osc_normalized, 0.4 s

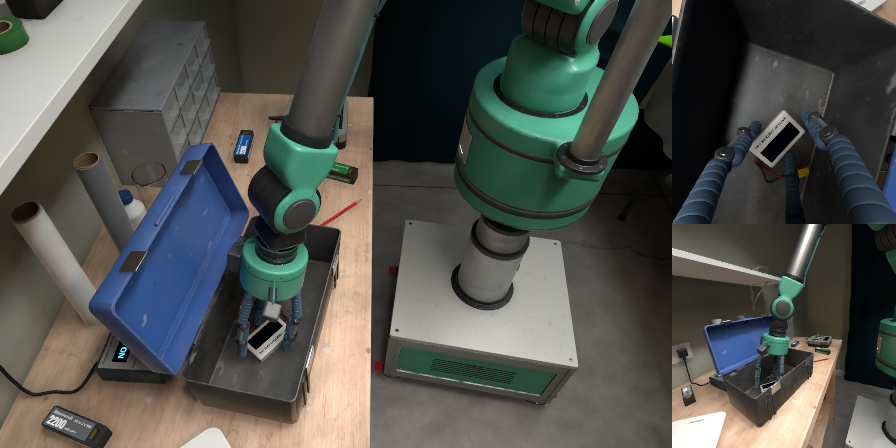R 494 598 27, 15 23 -96, 52 81 28, 72. Camera 285 994 798, 13 -66 -74, -98 -19 0

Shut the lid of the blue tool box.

[-0.004, -0.018, 0.222, 0.000, 0.000, 0.000, -0.12]
